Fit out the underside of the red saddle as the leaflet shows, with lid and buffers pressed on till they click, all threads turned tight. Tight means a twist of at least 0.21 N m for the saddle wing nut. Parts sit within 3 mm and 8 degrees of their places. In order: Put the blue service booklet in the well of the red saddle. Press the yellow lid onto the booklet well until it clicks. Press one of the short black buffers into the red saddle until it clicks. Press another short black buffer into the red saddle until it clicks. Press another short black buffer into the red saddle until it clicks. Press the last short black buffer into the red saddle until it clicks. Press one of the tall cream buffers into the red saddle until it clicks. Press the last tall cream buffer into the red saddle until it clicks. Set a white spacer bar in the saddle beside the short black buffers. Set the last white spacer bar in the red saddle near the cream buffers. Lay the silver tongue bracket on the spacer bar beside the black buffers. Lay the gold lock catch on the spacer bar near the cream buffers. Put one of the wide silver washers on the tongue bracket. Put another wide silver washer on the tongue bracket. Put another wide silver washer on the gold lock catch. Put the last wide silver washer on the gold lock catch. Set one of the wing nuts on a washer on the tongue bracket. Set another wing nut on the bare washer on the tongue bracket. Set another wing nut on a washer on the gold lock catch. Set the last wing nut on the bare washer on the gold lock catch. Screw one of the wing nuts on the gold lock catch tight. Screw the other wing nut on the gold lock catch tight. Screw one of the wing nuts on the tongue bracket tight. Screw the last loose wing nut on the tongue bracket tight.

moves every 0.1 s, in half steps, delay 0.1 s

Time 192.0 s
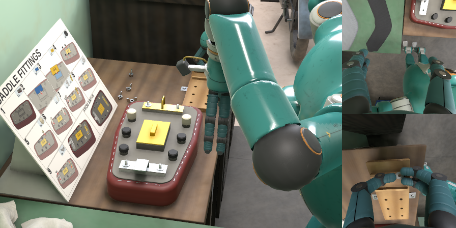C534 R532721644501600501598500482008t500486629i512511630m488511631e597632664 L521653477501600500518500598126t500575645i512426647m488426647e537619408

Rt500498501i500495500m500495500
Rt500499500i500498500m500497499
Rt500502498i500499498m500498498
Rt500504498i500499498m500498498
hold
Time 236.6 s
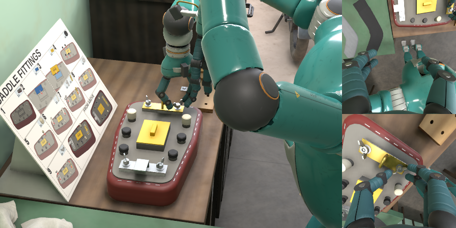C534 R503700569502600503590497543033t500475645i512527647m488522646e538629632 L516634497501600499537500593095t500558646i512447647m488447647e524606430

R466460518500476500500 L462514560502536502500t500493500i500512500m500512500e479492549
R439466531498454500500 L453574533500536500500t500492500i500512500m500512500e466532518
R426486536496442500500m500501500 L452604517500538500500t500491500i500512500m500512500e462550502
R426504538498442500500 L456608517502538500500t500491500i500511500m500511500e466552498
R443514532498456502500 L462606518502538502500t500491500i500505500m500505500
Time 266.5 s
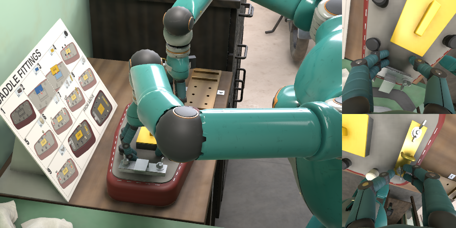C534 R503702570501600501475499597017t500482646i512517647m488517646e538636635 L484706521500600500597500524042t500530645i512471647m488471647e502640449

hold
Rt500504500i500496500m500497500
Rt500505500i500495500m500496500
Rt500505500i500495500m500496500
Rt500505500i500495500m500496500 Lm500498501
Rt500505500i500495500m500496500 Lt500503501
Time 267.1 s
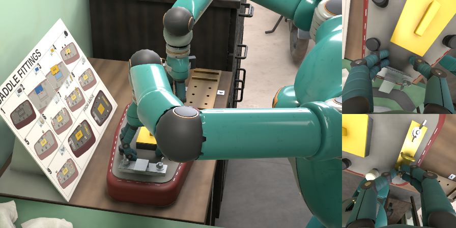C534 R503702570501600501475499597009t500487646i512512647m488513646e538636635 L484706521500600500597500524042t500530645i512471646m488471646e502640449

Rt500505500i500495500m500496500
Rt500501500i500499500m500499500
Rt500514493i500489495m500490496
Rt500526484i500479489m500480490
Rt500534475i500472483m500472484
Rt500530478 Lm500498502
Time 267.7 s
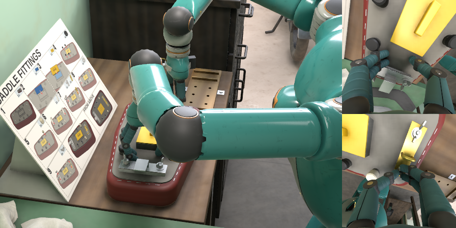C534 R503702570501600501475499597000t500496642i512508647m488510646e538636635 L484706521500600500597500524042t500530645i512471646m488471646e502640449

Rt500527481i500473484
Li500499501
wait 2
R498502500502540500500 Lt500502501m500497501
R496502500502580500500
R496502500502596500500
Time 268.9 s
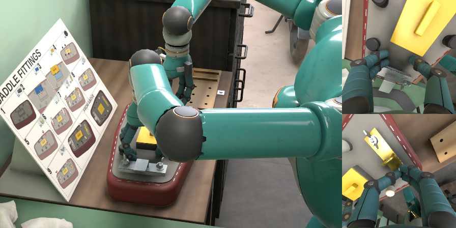C534 R502702570501600500575499566000t500497642i512507646m488511646e538634635 L484706521500600500597500524042t500530646i512471646m488471647e502640449

R496502500502598500500e500486496
R496502500502598498500 Li500500501
R496502500500598498500
R496502500500592500500i500475485m500471484
R496502500500560500500
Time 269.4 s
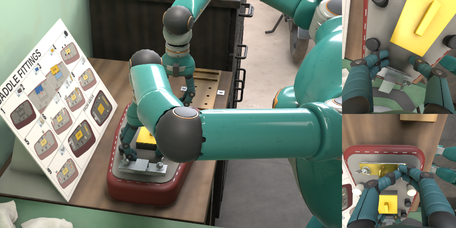C534 R502702571500600500599500483000t500497642i512506646m488512646e539631635 L484706521500600500597500524042t500530645i512471646m488471646e502640449

Ri500477486m500469483 Lt500502501
R496502498
hold
Rt500521487i500483491m500476488 L500514498
R496500498t500508496i500494497m500491497 L497488494500496498500m500498501
Rt500499500i500501500m500501500 L493460487500484498500
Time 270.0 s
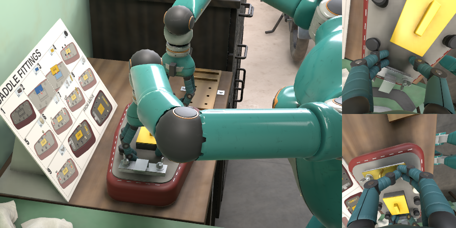C534 R502702571499600500594501466000t500497642i512505646m488513647e539631635 L484706521500600500597500524043t500530645i512471647m488470647e502640449

R496498498t500498500i500502500m500502500 L483438472502448498500t500500501m500501500
Rt500496501i500503500m500503500 L475442454502412498500t500499500e518462466
R496498496t500495501i500504500m500503500 L472462445500396498500m500502499e520470462
R498494498t500483502i500516500m500511499 L472484445500398498500t500499499e518482464
R491478493t500476502i500525499m500518498 L474504451500416498500
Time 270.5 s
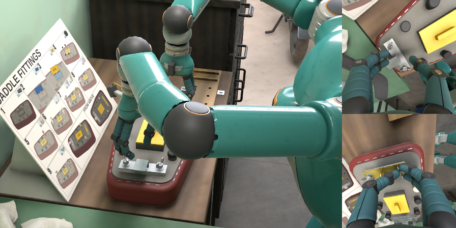C534 R502701570500600500594500466004t500492643i512510646m488518647e539631635 L479694511501600500562499578043t500531646i512471647m488471647e505633442

R480462484502496498500t500480502i500519500m500513499 L478512460500438500500
R464472466502490498500i500510500m500505500 L487512475500466500500
R451496455500486500500t500490502i500502501e464500446 L493506493500488500500
R455530461500488498500t500493501 L498504500
R467548471500490500500t500498500
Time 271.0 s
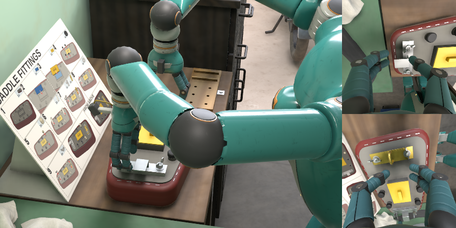C534 R494696563501600501596499473043t500470645i512530646m488530647e534629627 L475695504501600501527499596042t500530645i512471647m488471646e508632436

R484548486i500499500m500499500
R495530494t500501500
R500522500
R500520500
R500518500
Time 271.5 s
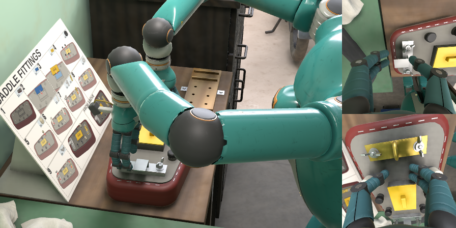C534 R490706560501600501597499476043t500469645i512529647m488529647e530634622 L475695504501600501528499596042t500530645i512471647m488471646e508632436

R500518500
R500520500
hold
hold
Rt500505499i500497500m500497500
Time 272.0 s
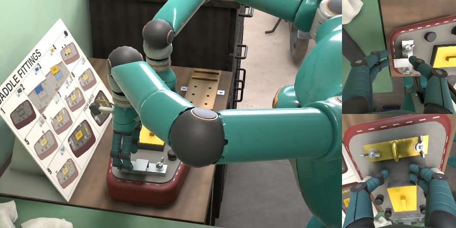C534 R490706560501600501597500476043t500469645i512529646m488529646e530635622 L475695504501600501528499596042t500530645i512471647m488471646e508632437

Rt500509498i500493499m500494499
Rt500512498i500491499m500491499
Rt500509498i500492499m500492499 L496500500
Rt500503500i500496500m500496500 L494500501
Rt500498501i500500501m500500501
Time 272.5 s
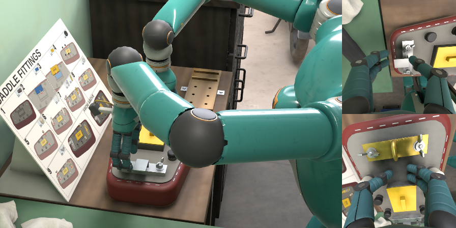C534 R491706560501600501597499476027t500480643i512524645m488524645e530635622 L475695504501600501528499596042t500530645i512471647m488471646e508632437

Rt500495501i500502501m500502501
Rt500494502
Rt500493502i500503502m500503502
R498516504502500500500i500503502m500503502 L498508500
Rt500493502 L498522500
Ri500503501m500503501 L496530500
L496526498
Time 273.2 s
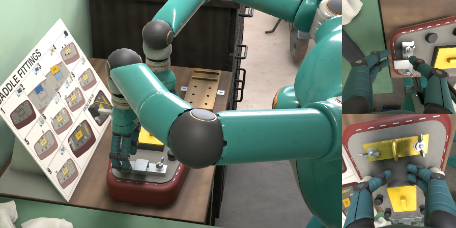C534 R491706560501600501597499476031t500477644i512525645m488525645e530635622 L475697504501600501528499596042t500530645i512471647m488471646e507633437

L497516494
Ri500503501m500503501 L499508488
L492502483
L483500478
L476500481
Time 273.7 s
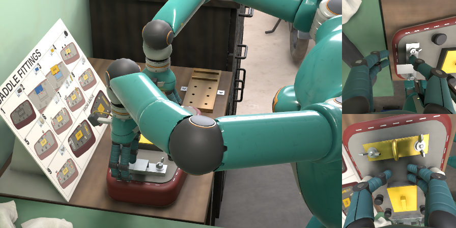C534 R490706560501600501597499476032t500476644i512525645m488525645e530635622 L474701501501600501528499596042t500530645i512471647m488471646e508635435

L468500487t500498500
Rt500495502 L464500500t500497500
L465500514t500497500
L475502527t500498500
L488502534
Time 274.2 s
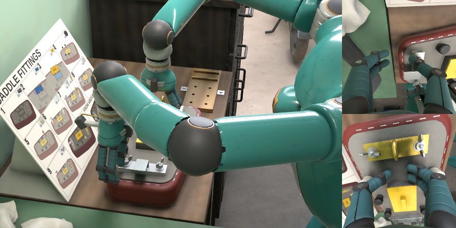C534 R490706560501600501597500476032t500476644i512525645m488525645e530635622 L467701499502600501528499596041t500529646i512471647m488471646e507636437

L502502534t500501500
L513500531t500503500
L523500522
L529502511t500505500
L530502497t500505501
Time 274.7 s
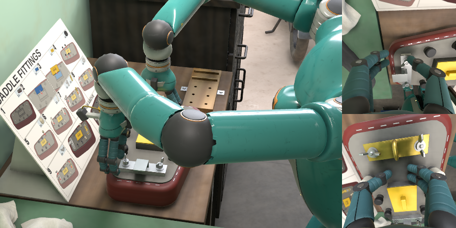C534 R490706560501600501597500476032t500476644i512525645m488525645e530635622 L468701507501600501528499596039t500527645i512471647m488471646e505636442

L527502485
L519502476t500503501
L509502469
L495502468t500499500
L483502472t500497499
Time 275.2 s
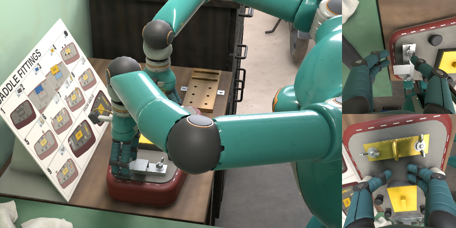C534 R490706560500600501597500476032t500476644i512525645m488525645e530635622 L474701504501600501528499596046t500534646i512471647m488471646e507636436

L474502479t500495499
L466502488t500493499
L462502502t500493499e492498517
L466502518t500494499
L475500529
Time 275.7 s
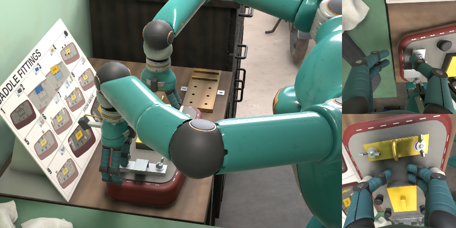C534 R490706560500600501597500476032t500476644i512525645m488525645e530635622 L470701498502600501528498596044t500532646i512471647m488471646e507636435

L488500534
L502502532t500502500
L515502529t500504501
L524502519t500505501
L529502511t500506502
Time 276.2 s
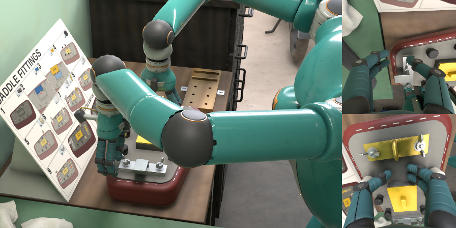C534 R490706560500600501597500476032t500476644i512525645m488525645e530635622 L467701506501600501528499596037t500525644i512471647m488471646e505636442

L530502497t500507502
L529502485
L519504474t500504500
L506502467t500501500
L493502469
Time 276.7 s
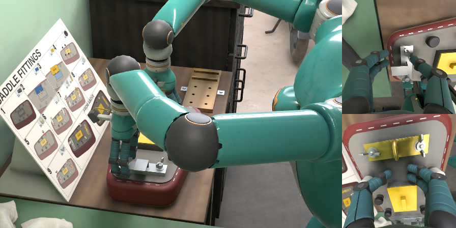C534 R490706560500600501597500476032t500476644i512525645m488525645e530635622 L474701504501600501528499596046t500534646i512471647m488471646e507635437

L481502472t500496499
L472502481t500495499
L465502492t500493499
L462500506t500493499
L466502518t500494499
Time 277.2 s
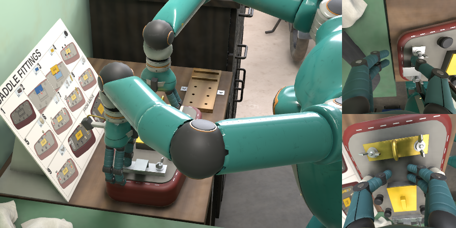C534 R490706560500600501597500476032t500476644i512525645m488525645e530635622 L470701498502600501529498596045t500533646i512471647m488471646e508636435

L477502529
L492500533
L506500534t500502501e492492523
L515502529t500504501
L524502519t500505501
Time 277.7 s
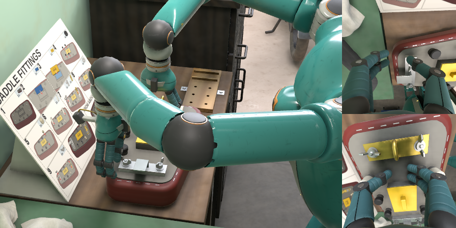C534 R490706560500600501597500476032t500476644i512525645m488525645e530635622 L466701504501600501528499596037t500525644i512471647m488471646e505636441

L531504507t500506501
L530502495t500507501
L526502481t500506501
L517502472
L504502467
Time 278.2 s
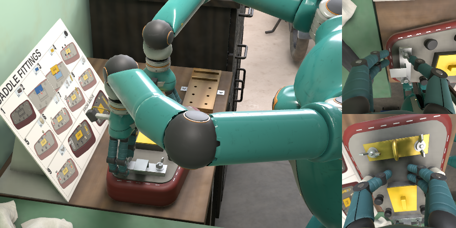C534 R490706560500600501597500476032t500476644i512525645m488525645e530635622 L473701506501600501528499596044t500532646i512471647m488471646e506635439

L491504469
L479502474t500497500
L472502481t500495500
L465502492t500493500
L460502506t500492499
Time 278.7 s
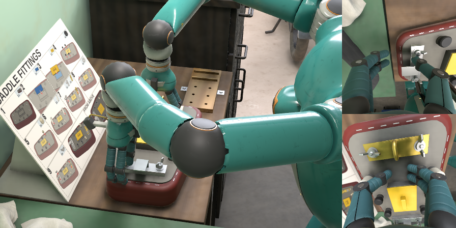C534 R490706560500600501597500476032t500476644i512525645m488525645e530635622 L472701499502600501529498596048t500536646i512471647m488471646e508636434

L466502522
L479500530t500497499
L492500533
L505502532t500502500
L517502528t500504501
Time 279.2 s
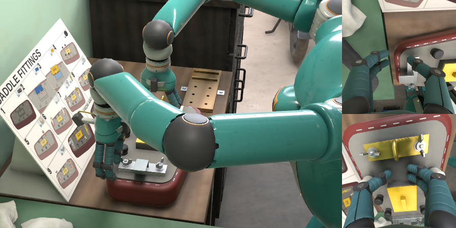C534 R490706560500600501597500476032t500476644i512525645m488525645e530635622 L466701503502600501528499596037t500525645i512471647m488471646e505637440

L526502517t500506501
L531502505t500507502
L527502491t500506501
L520502480t500505501
L512502479
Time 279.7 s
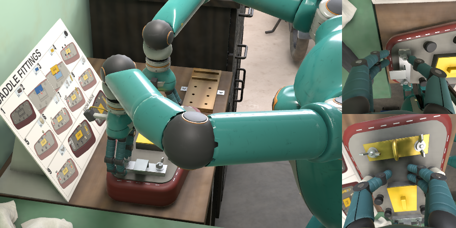C534 R490706560500600501597500476032t500476644i512525645m488525645e530635622 L472702506501600501528499596042t500531646i512471647m488471646e505636440

L505502487
Lt500498500
Lt500497499
Lt500496499
L498494500500488500500t500499499i500509500m500508500
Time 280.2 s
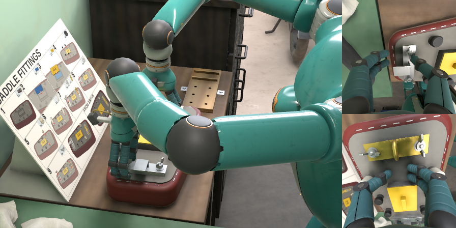C534 R490706560500600501597500476032t500476644i512525645m488525645e530635622 L474702504501600501528499596046t500534646i512471647m488471646e507636437

L498482504500466500500i500513499m500512500e501482506
L497474506500440500500t500498499i500505499m500505500e501478508
L497480508500416500500t500487498i500505498m500505498e501482508
L497488508500400498500t500480496i500508497m500508497e499486510
L497492510500394498500t500482496i500509497m500512496e499486510
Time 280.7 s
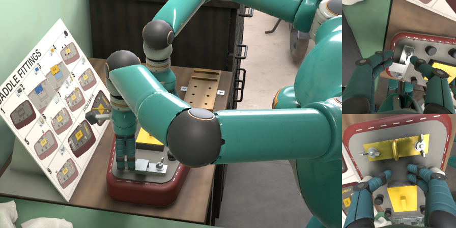C534 R490706560500600501597500476032t500476644i512525645m488525645e530635622 L474697504501600501487499599036t500531645i512479646m488476647e507632438

L497494508500394500500t500487496i500509497m500511497e499486510
L497492506500394500500t500490497i500509498m500509498
L497492506500394498500t500505504i500494503m500494503
L499496506500394498500t500495500i500504500m500504500
L497496508500394498500t500507504i500493503m500494503
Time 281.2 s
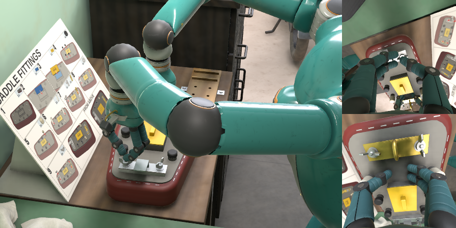C534 R490706560500600501597500476032t500476644i512525645m488525645e530635622 L473695506500600501410500544003t500511641i512490643m488490643e507629440

L497498508500394498500t500496499i500504499m500504499e499486512
L495504509500394498500t500506503i500495502m500495502e500484514
L495506511500394500500
L497508510500394500500
L497510512500394498500
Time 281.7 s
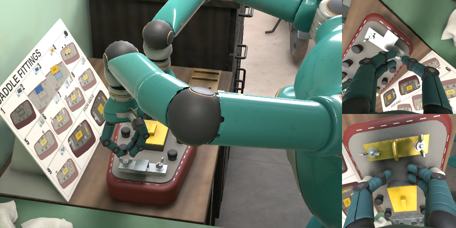C534 R490706560500600501597500476032t500476644i512525645m488525645e530635622 L473695508501600500409501458010t500514644i512487645m488487645e507626443

L495508511500418498500
L496504504500460500500
L498502500
L498502500
hold
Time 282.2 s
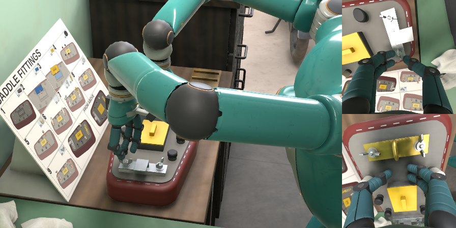C534 R490706560500600501597500476032t500476644i512525645m488525645e530635622 L472696510501600500455501411016t500517645i512484646m488484646e506625445

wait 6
L500502500
hold
L498502500
hold
L498504500500494500500
L498510498500470500500
